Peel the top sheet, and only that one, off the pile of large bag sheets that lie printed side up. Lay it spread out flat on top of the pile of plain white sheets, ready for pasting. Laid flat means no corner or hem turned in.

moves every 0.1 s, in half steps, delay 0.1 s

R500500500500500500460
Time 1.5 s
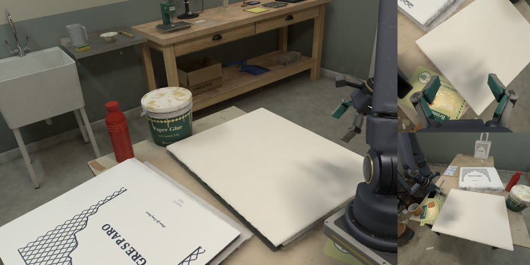C530 R587626448450585518512486598096e586524396

R484504499503492496460
R458510501509482491460
R443514503511474487500
R440516502511474486500
R440516502511474487463
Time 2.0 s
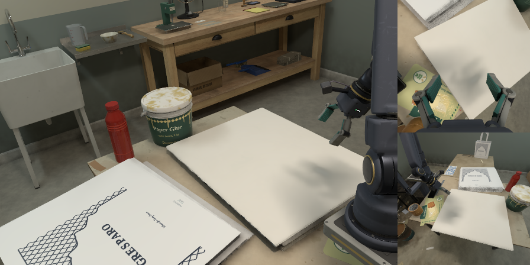C530 R576629449455588516494479598085e582523395

R440516502511472487500
R441516503511472487500
R440516502510472488500
R440516502511472490500
R441514503512472489500
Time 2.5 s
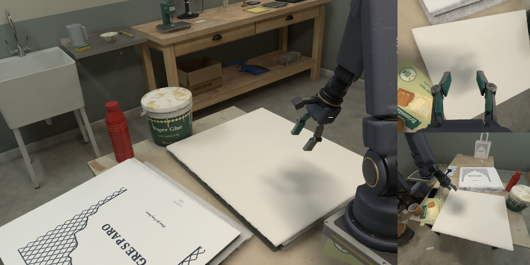C530 R560633449461591514465472589055e576523395

R441516503512472489500
R440516502511472490500
R440516502512472492500
R441516503513470491500
R440516502513470491500
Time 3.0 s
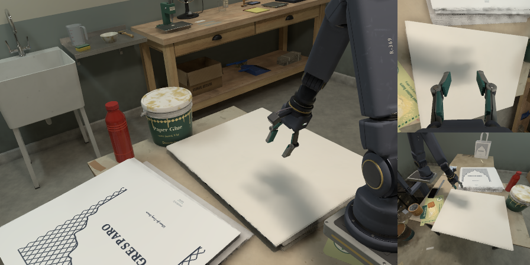C530 R543638450466593514440467573055e569525398

R440516502514472493500
R441516503514472493500
R441516503514472493500
R440518502514472493500
R441518503514470493500
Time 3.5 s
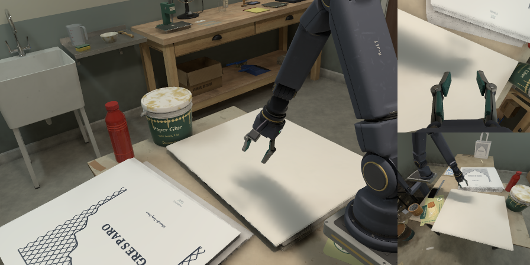C530 R526643451469594518420465548055e562528402

R441518503514470493500
R441516503515472494500
R440518502515472494500
R440518502517470494500
R441518503518470495500
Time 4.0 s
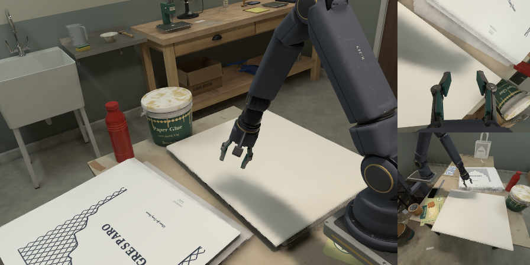C530 R510648451470593523408466518055e551533405

R441518503518472495500
R441520503518472495500
R441520503518472495500
R441520503520472494500
R441520503520472494500
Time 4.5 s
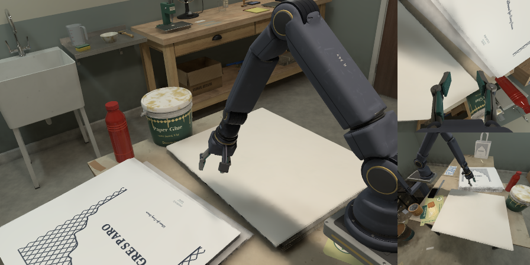C530 R493654453468590530405470487055e540540406

R441520503520472494500
R443522503520472494500
R442522501520472494500
R443524503521472493500
R443524503521472493500
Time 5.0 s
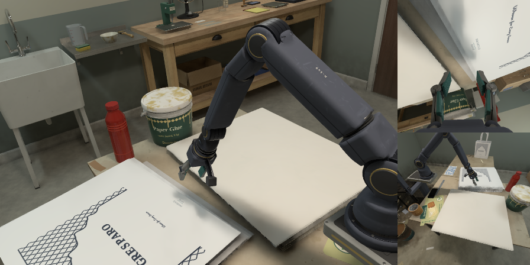C530 R477660453464585538412482457055e527549404

R443526503522472495500
R445526502522474495500
R446528501521474493500
R447530502517478494500
R450532503512484496500
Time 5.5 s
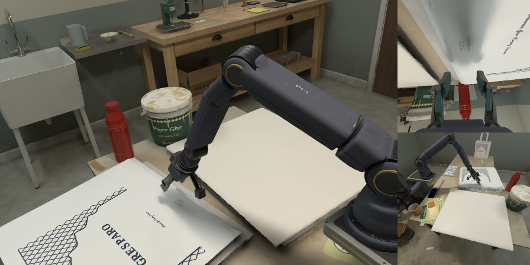C530 R461668454459580544425497434055e516561401

R458528501506492499500
R471522501502498499500
R484514499
hold
hold
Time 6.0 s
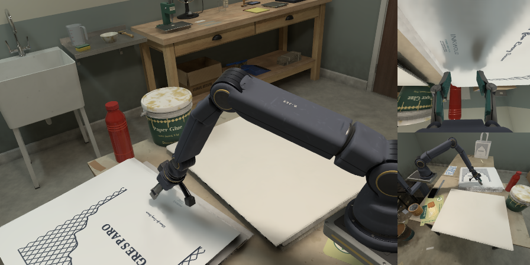C530 R454673454458579544427500431055e511568399

hold
hold
R500502500
R504510498
R505514497
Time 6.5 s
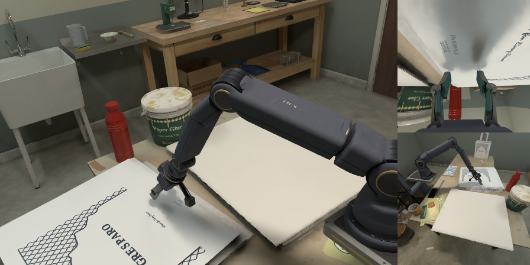C530 R455674454458579544427500432055e511568399

R504512498
R500508500
R500506500
R499504498
R499504498
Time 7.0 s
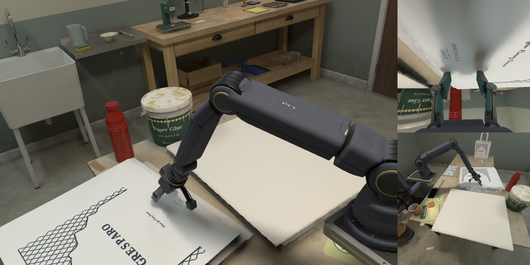C530 R455676454458579544427500432055e511570400

hold
R500502500
hold
hold
hold
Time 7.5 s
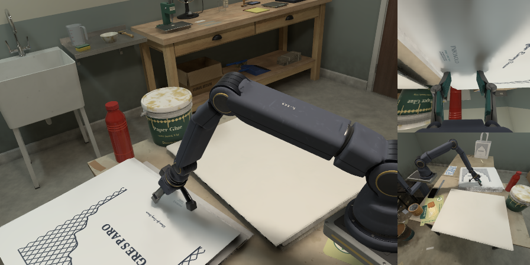C530 R455677454458579544427500432055e510570400

R500502500
R500504500
R500506500
hold
hold
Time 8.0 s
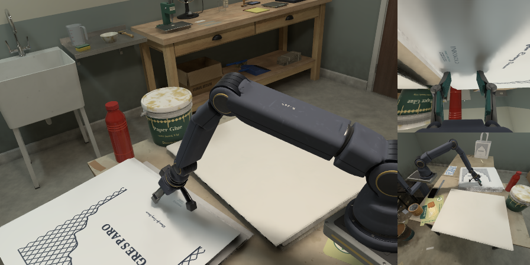C530 R455677454458579545427500432055e510571400

R500506500500500500490
R500506500500500500490
R500506500500500500490
hold
hold
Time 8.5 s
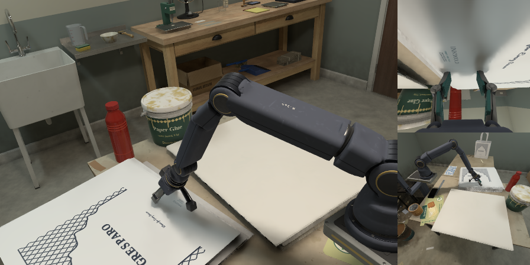C530 R455677454458579545427500432055e510571400

hold
R502506499499500498490
R502506499499500498490
R502506499497500499490
R502508499499500498490
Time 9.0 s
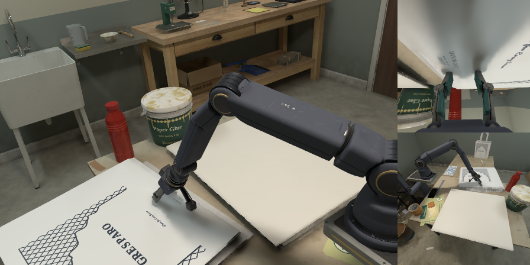C530 R455676454458579545427500432045e511570400

R502508499500500500490
R502508499500500500490
R503508501499500498490
R502510499499500498490
R502510499499500498490
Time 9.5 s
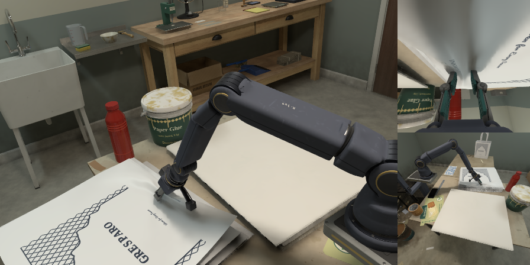C530 R455676454457578545427500432026e511570400

R501508497497500499490
R501508497497500499490
R502506499499500498491
R501506497499500498492
R502506499498500501494
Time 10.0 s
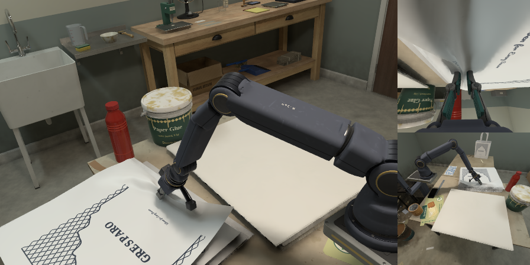C530 R455676454458579545427500432008e510570399

hold
R502506499499500498500
R502506499
hold
hold
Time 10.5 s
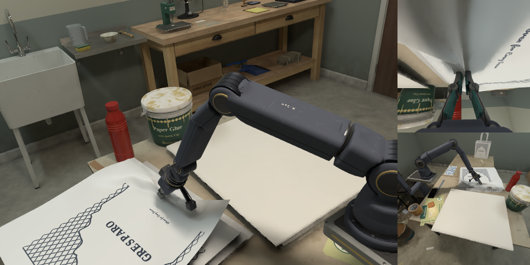C530 R455676454458579545427500431005e510570399

hold
hold
hold
hold
hold
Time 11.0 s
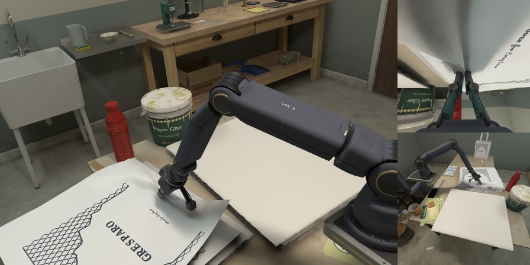C530 R455676454458579545427500431005e510570399

hold
hold
hold
hold
hold
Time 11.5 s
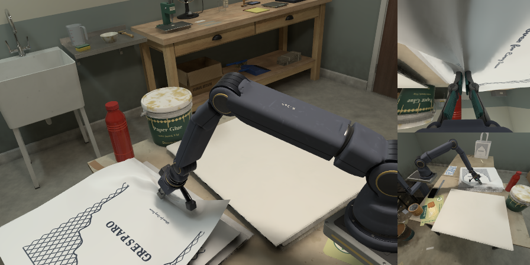C530 R455676454458579545427500431005e510570399

hold
hold
hold
hold
hold
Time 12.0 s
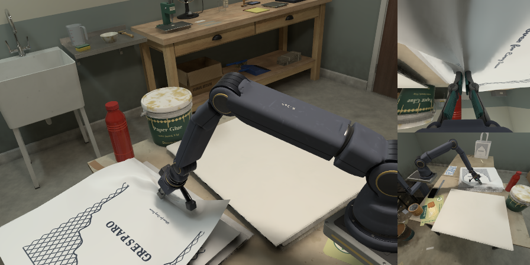C530 R455676454458579545427500431005e510570399

hold
hold
hold
hold
hold
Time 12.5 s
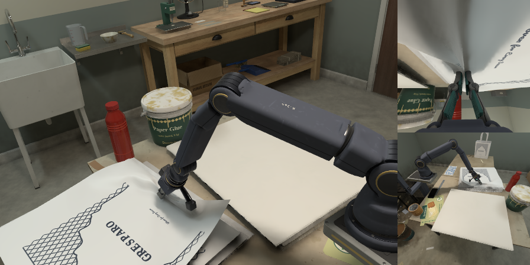C530 R455676454458579545427500431005e510570399

hold
hold
hold
hold
hold
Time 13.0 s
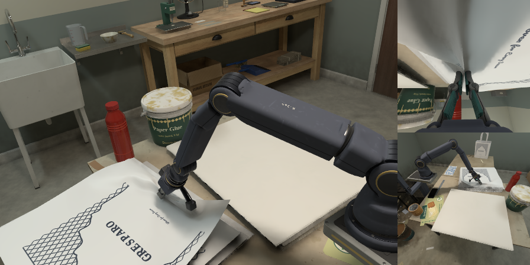C530 R455676454458579545427500431005e510570399

hold
hold
R502490499
R502474499
R503454501
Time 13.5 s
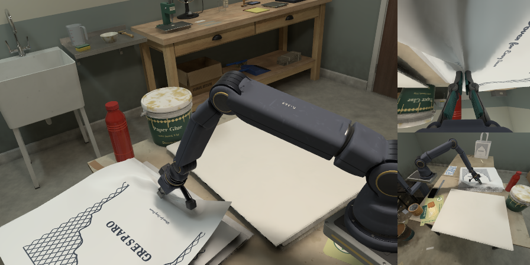C530 R455674454458579545427500431005e511568399

R505436502
R507418505
R512410505
R520402508
R526400511
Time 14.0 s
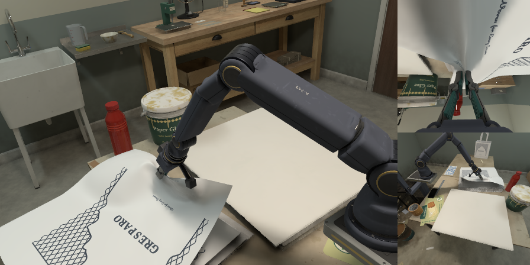C530 R458651455458579545427500431004e518551394

R533408517
R540418520500500500495
R540434517
R535452516
R522474511
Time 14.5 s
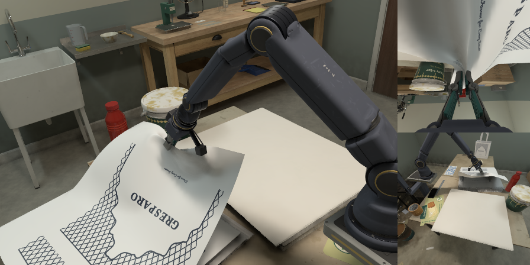C530 R468631459458579545427500431004e531538392

hold
R500500500
hold
hold
hold
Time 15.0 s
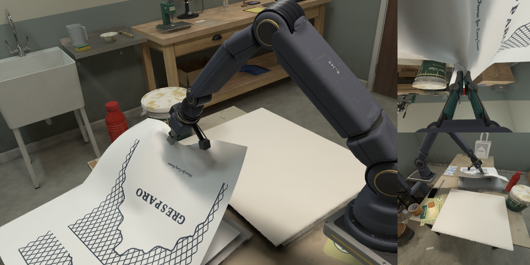C530 R469630460458579545427500431002e532537392

hold
hold
hold
hold
hold
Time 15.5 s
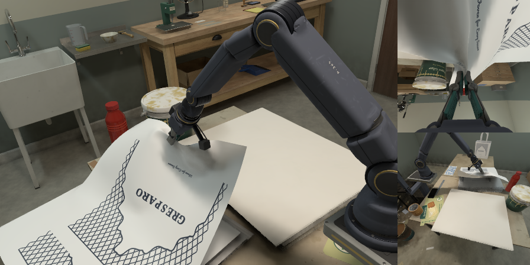C530 R469630460458579545427500431002e532537392

hold
hold
hold
hold
R519480506500502500500
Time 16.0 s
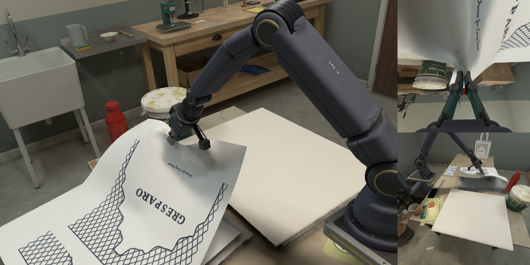C530 R469630460458579545427500431002e532537392

R540458513500504500500
R555448519500504500500
R565448525500506500500
R574448534500506500500
R580450537500506500500
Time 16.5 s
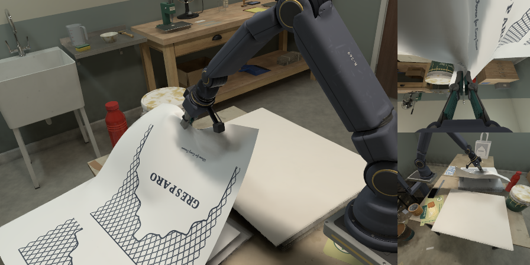C530 R485616466460579547424500435002e545529391

R585456542500506500500
R587462543500506500500
R587468547500506500500
R588474549500506500500
R589480551501506502500
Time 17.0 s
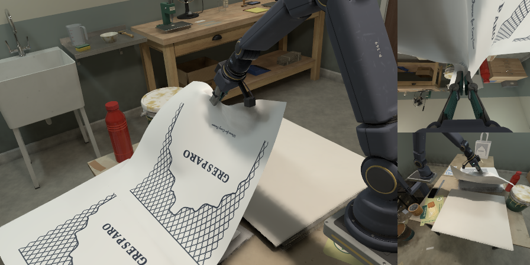C530 R509606478462579549421500439002e560524393

R592486552501508502500
R592492552500508500500
R590498552500506500500
R588506553502506499500
R590516552502506499500e526514534
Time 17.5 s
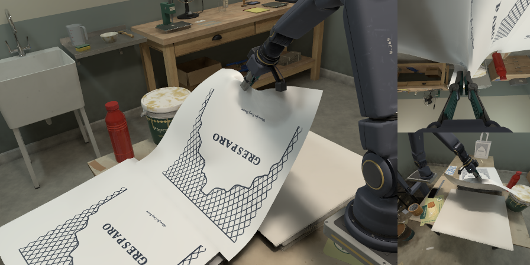C530 R534605493465578551417500444002e571525400

R587524552502506499500
R585532551
R581542548500502500500
R578552547
R572560544
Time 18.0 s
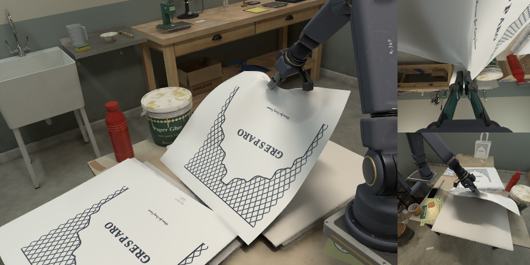C530 R557615507466578552416500446002e581533412

R569566541
R563574539
R556580534
R552584532
R547586530
